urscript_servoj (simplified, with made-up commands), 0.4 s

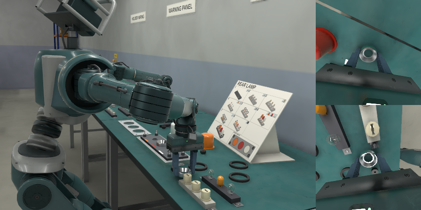R joints 90 79 -105 129 -100 79 -39, 330 -314 22, 0 -1 -100, -100 0 0, 48. L joints 86 42 -102 40 -81 79 -82, 588 450 13, 0 0 -100, 98 17 0, 48. Torso joints 303. Base. Camera -113 -1164 419, 37 91 -19, 93 -37 2
right: servoj([1.5782, 1.3720, -1.8345, 2.2487, -1.7375, 1.3738, -0.6760])
right: rq_move(143)
left: servoj([1.5063, 0.7247, -1.7799, 0.7025, -1.4119, 1.3727, -1.4289])
left: rq_move(143)
set_torso([0.303])
set_base([0.000, 0.000, 0.0000])

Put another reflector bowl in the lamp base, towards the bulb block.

right: servoj([1.7325, 1.2395, -1.8105, 2.2781, -1.5917, 1.4752, -0.5365])
right: rq_move(149)
left: servoj([1.5069, 0.7236, -1.7796, 0.6997, -1.4113, 1.3742, -1.4306])
left: rq_move(149)
set_torso([0.302])
set_base([0.000, 0.000, -0.0001])
